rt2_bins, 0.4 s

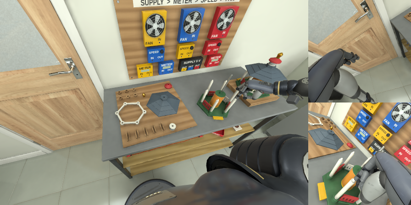R 318 -603 161, 27 19 -94, 89 33 32, 0, tips 21 44 80, 18 46 124, 6 44 75, -10 40 66, -22 39 59. L 420 340 312, 0 0 -100, -100 0 0, 96, tips 15 12 123, 21 -106 124, 4 -106 125, -13 -107 122, -28 -104 102. Base. Camera 121 -32 596, 59 -27 -76, -41 -91 0

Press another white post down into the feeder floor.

0 128 129 106 128 128 128 255 128 128 128 128 128 129 128 128 128 128 128 128 128 128 128 128 128 128 128 128 128 0 128 128 128 128 128 128 128 128 128 128 128 128 128 128 128 128 128 128
